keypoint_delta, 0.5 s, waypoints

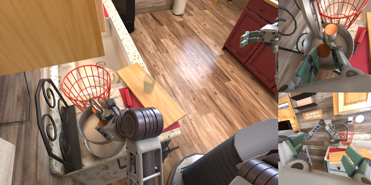R 498 371 533, -81 7 -58, -50 41 76, 112. L -95 515 227, -50 80 32, 54 0 84, 38. Camera 742, 3 81 59, 100 -4 0

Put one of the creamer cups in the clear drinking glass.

R500500500 L485485477537476556480480544
